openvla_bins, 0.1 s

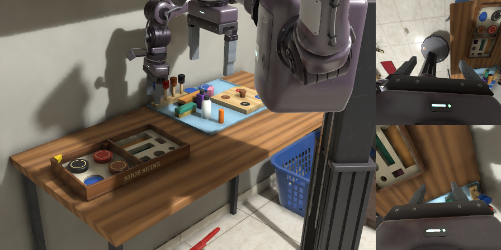R -117 -100 1572, -11 89 45, -41 -45 79, 66. L 48 -135 983, -1 89 45, -56 -37 74, 110. Base. Camera 734, 1 -90 -44

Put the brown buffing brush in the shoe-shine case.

138 119 141 127 124 124 153 128 128 128 128 128 128 255 128 128 128
